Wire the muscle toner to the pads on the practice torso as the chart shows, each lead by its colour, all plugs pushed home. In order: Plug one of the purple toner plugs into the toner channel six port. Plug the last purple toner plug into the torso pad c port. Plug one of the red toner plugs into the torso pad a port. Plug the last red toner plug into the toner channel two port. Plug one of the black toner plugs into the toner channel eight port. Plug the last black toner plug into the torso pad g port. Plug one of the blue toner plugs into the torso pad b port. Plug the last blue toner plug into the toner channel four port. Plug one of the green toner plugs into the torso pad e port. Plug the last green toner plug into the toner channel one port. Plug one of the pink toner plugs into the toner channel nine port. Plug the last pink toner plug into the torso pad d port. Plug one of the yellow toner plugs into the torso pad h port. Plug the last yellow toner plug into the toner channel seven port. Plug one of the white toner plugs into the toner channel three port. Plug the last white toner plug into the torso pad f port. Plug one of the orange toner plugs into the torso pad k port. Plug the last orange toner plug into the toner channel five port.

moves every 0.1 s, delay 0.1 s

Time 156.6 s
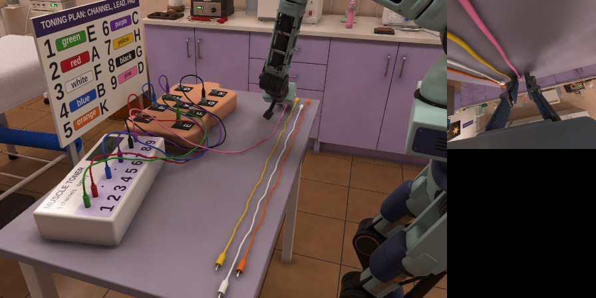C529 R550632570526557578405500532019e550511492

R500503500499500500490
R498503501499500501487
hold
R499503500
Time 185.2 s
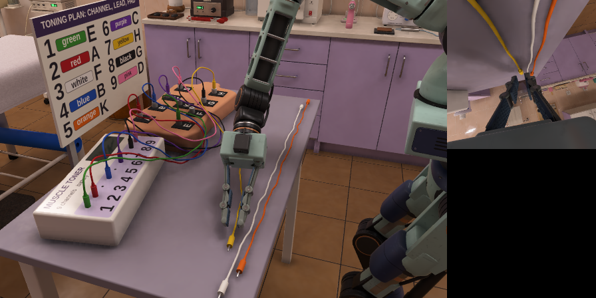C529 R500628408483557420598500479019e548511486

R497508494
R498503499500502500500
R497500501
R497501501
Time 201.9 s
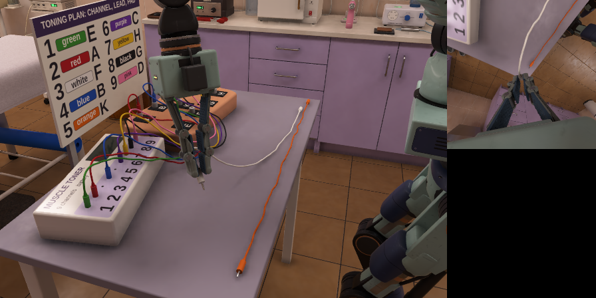C529 R484584394510598481588500548010e558494433

R483491516511486507500
R481494517510486508500
R479496518510486508500
R477498519510486508500
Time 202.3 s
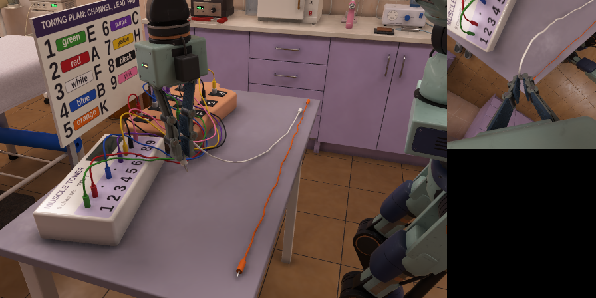C529 R477581401502600498575500566010e558497430

R476500519509486509500
R474501520508485510500
R473502520507485511500
R472502520507486511500
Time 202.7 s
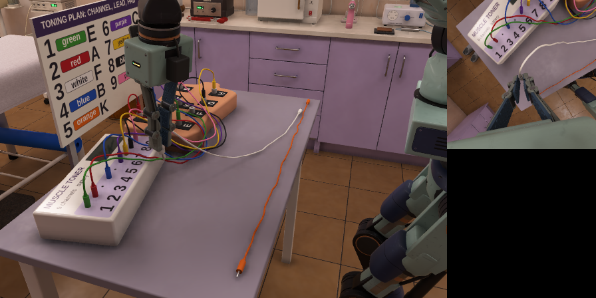C529 R466581409488599510559500580010e557498429

R472502520507486512500
R471503519506485512500
R470503519505485512500
R469505518505486512500
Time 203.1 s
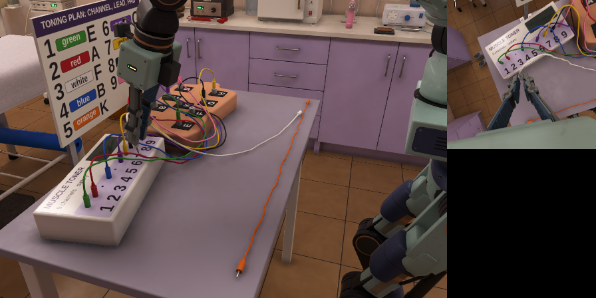C529 R453582418469594514541500591010e558497430

R470508517504486512500
R471516514503487512500
R473523511502488511500
R478531505501491508500
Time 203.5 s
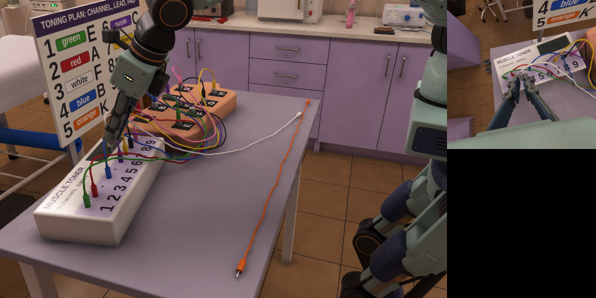C529 R440587425451586511522499598010e556497433

R484534503500495505500
R490534501500497503500
R495530500
R499523500
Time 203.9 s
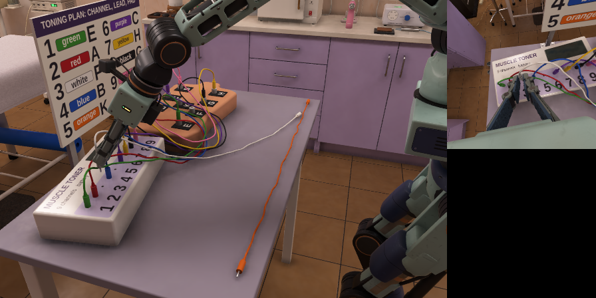C529 R434601426444583508514500599010e551504434

R500514499500500501500
R500507499
R500503499
R500502500
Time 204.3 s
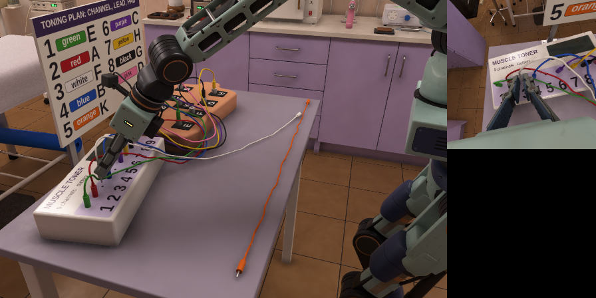C529 R434606426443582508514500599010e550508432

hold
hold
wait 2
R500502500
R501504500500500501500
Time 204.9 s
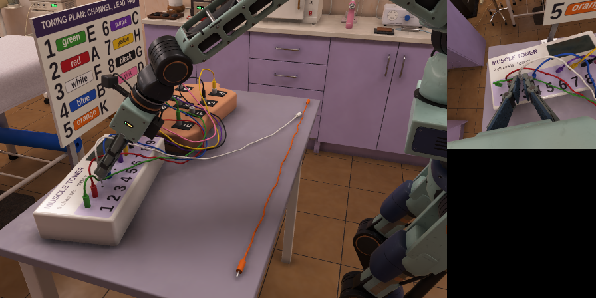C529 R434606426444582508514500599010e549508432

R501505500
R500506500500500501500
R499508500
R500510500
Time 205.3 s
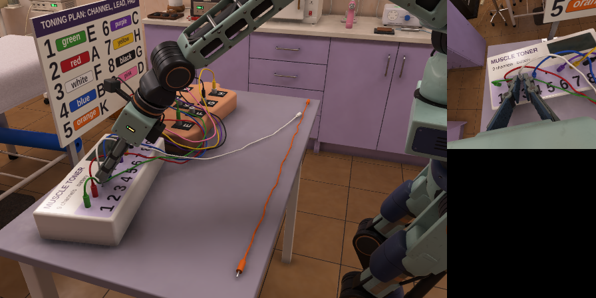C529 R434609426443581508514500599010e549509432

R501512500
R501516500
R502516500
R503518500
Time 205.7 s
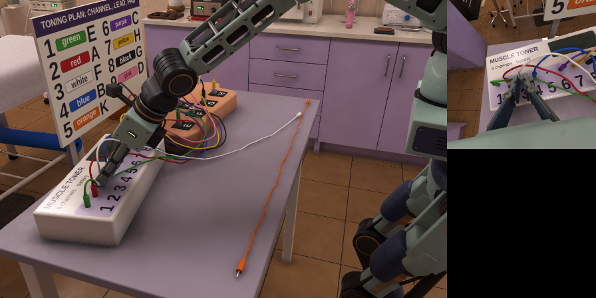C529 R434611425441580508514500599010e549510431

R503518500
hold
R502512501
R501507501
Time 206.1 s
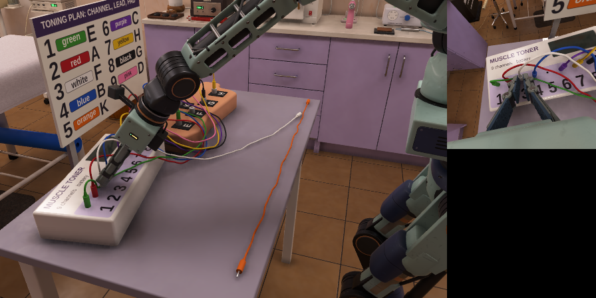C529 R434611425440580508514500599010e549510430

R500505501
R500503501
hold
hold
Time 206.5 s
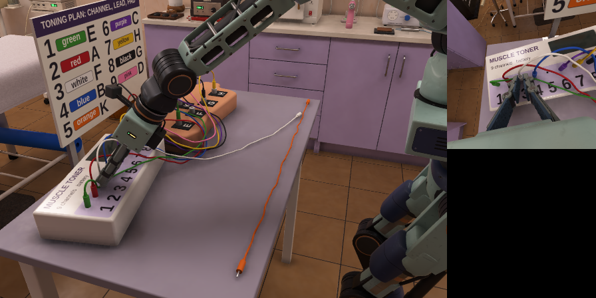C529 R434611425442581508514500599010e549510431

R500498501
R500493500500500500500
R500488500
R501485500
R508490499
